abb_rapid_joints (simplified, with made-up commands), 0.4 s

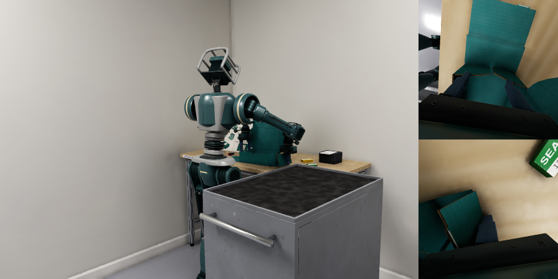R joints 51 41 -68 88 62 -84 44, 472 -228 23, 0 1 -100, -2 -100 -1, 0. L joints 76 33 -94 96 -103 81 -28, 453 124 89, -1 1 -100, 100 -3 -1, 79. Torso joints 495. Base. Camera -1516 -1424 533, 71 69 -14, 70 -72 -3
T_ROB_R: MoveAbsJ [51.0,41.2,-68.1,88.5,62.1,-83.7,44.1], v10, fine, tool0;
T_ROB_R: g_MoveTo 0.0;
T_ROB_L: MoveAbsJ [75.9,32.7,-93.9,95.5,-102.6,80.6,-27.6], v10, fine, tool0;
T_ROB_L: g_MoveTo 78.5;
Set_torso [495.0];
Set_base [0.0,0.0,0.0];

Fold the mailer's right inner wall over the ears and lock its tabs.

T_ROB_R: MoveAbsJ [49.4,44.1,-63.0,89.9,70.2,-79.6,39.8], v60, fine, tool0;
T_ROB_R: g_MoveTo 0.2;
T_ROB_L: MoveAbsJ [74.3,32.7,-94.9,94.8,-104.5,78.2,-27.5], v20, fine, tool0;
T_ROB_L: g_MoveTo 78.0;
Set_torso [493.8];
Set_base [-0.1,0.0,0.0];
